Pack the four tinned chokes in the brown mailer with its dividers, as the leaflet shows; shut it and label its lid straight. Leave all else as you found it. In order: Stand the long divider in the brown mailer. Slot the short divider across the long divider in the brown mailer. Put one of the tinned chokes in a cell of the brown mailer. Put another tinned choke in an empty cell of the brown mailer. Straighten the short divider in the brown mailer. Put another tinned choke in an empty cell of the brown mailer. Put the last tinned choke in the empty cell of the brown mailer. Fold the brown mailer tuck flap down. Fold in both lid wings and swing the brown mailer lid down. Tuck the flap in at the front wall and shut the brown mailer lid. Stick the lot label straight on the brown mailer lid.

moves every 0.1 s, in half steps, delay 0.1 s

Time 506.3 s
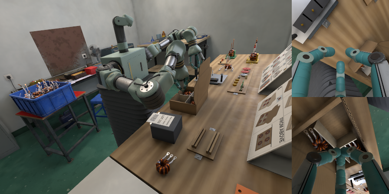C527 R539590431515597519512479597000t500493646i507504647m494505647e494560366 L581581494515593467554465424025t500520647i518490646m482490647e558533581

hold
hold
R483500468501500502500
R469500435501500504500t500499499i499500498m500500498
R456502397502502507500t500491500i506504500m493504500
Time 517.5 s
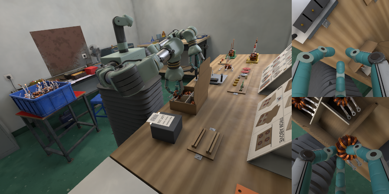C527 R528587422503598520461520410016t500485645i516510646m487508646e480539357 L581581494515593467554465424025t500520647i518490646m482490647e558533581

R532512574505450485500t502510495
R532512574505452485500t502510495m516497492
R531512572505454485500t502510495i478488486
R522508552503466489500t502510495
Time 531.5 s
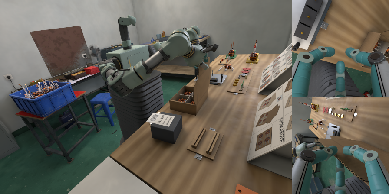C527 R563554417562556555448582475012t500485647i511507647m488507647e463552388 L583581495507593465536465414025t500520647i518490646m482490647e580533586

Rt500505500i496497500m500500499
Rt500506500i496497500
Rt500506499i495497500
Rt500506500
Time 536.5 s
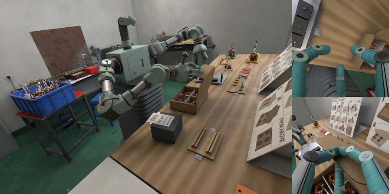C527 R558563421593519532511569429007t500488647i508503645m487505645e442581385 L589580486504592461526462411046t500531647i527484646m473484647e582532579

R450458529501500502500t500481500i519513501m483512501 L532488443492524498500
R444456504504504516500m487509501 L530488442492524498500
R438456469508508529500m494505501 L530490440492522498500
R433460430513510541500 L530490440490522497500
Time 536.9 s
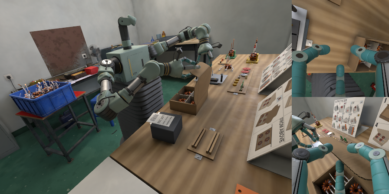C527 R550557422592523531506571430045t500470647i526515646m473515646e438576382 L594578477499591458514458410046t500531647i527484646m473484647e584531572

R431466404515512548500i501501500m500501500 L531490438490520497500
R438478394516514551500 L533488439490520497500
R450490395516514551500 L531486438492518500500
R470508403517514549500 L533484439492518500500e507494433
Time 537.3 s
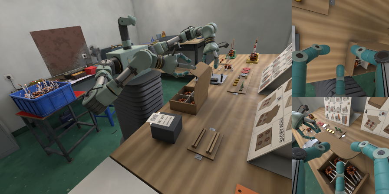C527 R541554407585544527482575436046t500469647i527516646m473515647e430562379 L599577467495589454504454411046t500531647i527484646m473484647e586532563

R489524411517514549500 L532484441494516500500
R511540416517516549500 L529486444494516498500
R525552416516516551500 L524488447494514498500
R536558415516516551500 L515492450494514498500
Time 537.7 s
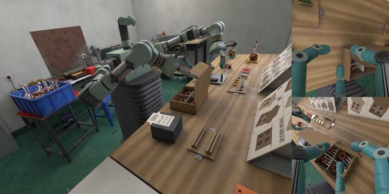C527 R541560392573563526458572445046t500469647i527516646m473516646e435555379 L604575458491587452496451413046t500531647i527484646m473484647e587530553

R545560413516518551500 L507496456494512498500
R547558418515518548500 L499500460496510499500
R546554428515518548500 L494502463496508499500
R538544455512518543500 L486506469
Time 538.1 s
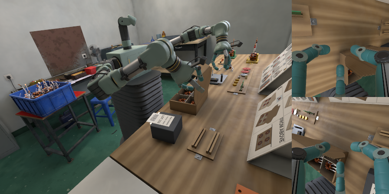C527 R547569381559576527438564455046t500469647i527516646m473516646e450547383 L605575452488586451491450414046t500531647i527484646m473484647e587531547

R534536485509516538500 L481510473
R530532519505512526500 L476510476
R528530540 L475510480
R518522539 L480508484
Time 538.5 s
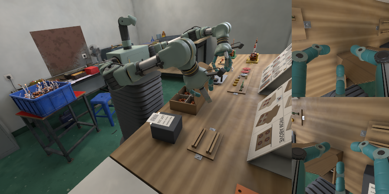C527 R553576379544585527423552463046t500469647i527516646m473516646e462544388 L602577447488586450490449415046t500531647i527484646m473484647e587532544

R509514526
hold
L496498501
hold
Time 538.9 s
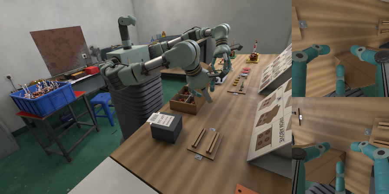C527 R554578382544586527422551464046t500469647i527516646m473516646e463545388 L601578446488586450490449415046t500531647i527484646m473484647e587532543

hold
R481498513 L481498513
R467498528 L467498526
R453498538 L453498538
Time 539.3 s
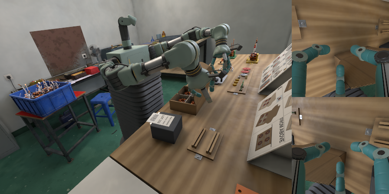C527 R552578384544586527422551464046t500469647i527516646m473516646e461545387 L598578448488586450490449415046t500531647i527484646m473484647e587532545

R447498545 L446498542500502500500
R448500543 L446498542
R452502542 L447500536
R458504542502498501500 L450504529
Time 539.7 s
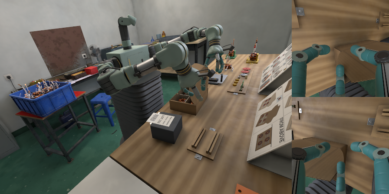C527 R545578390544586526422551464046t500469647i527516646m475517646e452548383 L591578453488586450489449415046t500531647i527484646m474484646e587532552

R467504542m497499501 L452506521
R472506546m496498501 L450508514
R478506546e487522496 L450506508m496502501
R489502545 L455500497m494502501
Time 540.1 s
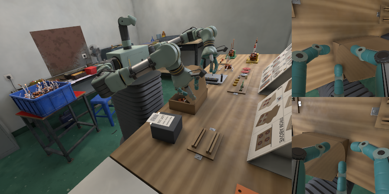C527 R540579395544586527422551463046t500469647i527516646m477519646e447550382 L584580456488586450489449415045t500531647i527484646m478481646e587533556

R501492540m494496501 L462492489
R508486536m494496501 L466486481m493503501
R510484536m494495501 L466484480m493504501
R506490542m494495500 L461490482m493505501
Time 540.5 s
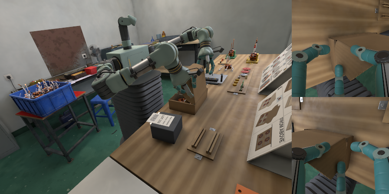C527 R541578402543586527422551463046t500469647i527516646m473516647e448550382 L579578453487586450489449415046t500531647i527484646m474483646e587532554

R501500544 L458498485e499492477
R497510545 L455510489m495504501e499496481
R494516542 L457514491t500502501
R493514529 L466514494t500503501m498503500
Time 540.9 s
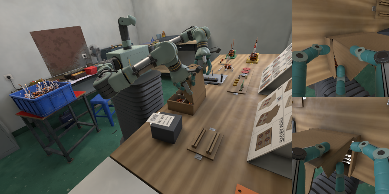C527 R541579408543586527422551463047t500469647i527516646m471515647e449551382 L574579452488586450489449415046t500529646i527484646m471485647e587530552

R495508517m498497500
hold
Rm499498500 Lm499502500
Rm500498500 Lm500502500
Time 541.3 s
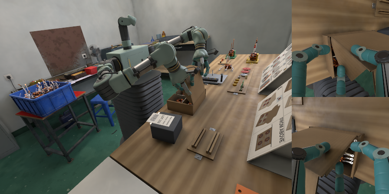C527 R540581410543586528422551463047t500469647i527516646m471515647e449552382 L571580452487586450489449415048t500532647i527484646m471485647e587530551

hold
R498496501 L496498499m501502500
R497486495501502498500m501499500 L498488493500502500500
R495476490501504498500 L500478487t500499500m501501500
R493478489 L492480485498504499500
R487486494m501498500 L486486485m501502500
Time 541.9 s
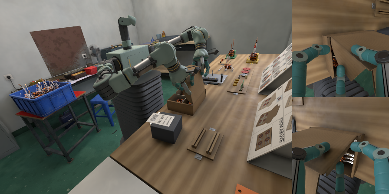C527 R541579409544586527422551464048t500469647i527516646m472516647e448551382 L572579451487586450489449415047t500532647i527484646m473484647e587530550

L486494492
Rm502497500 L489498495500500500500
Lm499504499
hold
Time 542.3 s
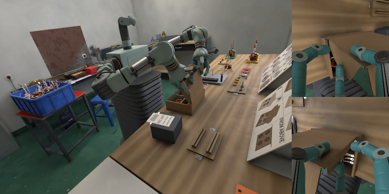C527 R539578408544585527422552465047t500469647i527516646m472516647e447551382 L570578449487586450488449415046t500531647i527484646m474483647e587529549

Lm499505499
Lt500499499
R496500501 Lm498505500
R490504505m502496499 L489502503
R484510510 L481508507
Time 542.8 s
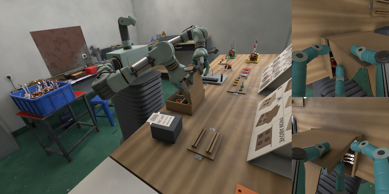C527 R539578408544585527422552465047t500469647i527516646m472516647e447551382 L570578449487586450488449415046t500531646i527484646m473484646e587529548

R480516513 L474514509
R477520514m502497499 L474520511
R477522514 L476524512
R480522513m501498499 L478526512t500500501
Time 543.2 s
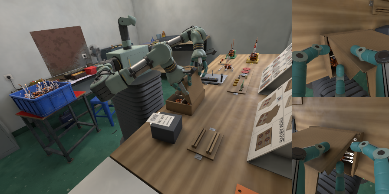C527 R536581410544585527422552465046t500468647i527516646m474514646e444554381 L567581451487586450488449415045t500531646i527484646m474486646e587530549

R480524513m500499499 L480526513m497503500
R482522511 L482526511m496502501
R485516508 L485520508m496501501
R490510505m499500500 L490512505
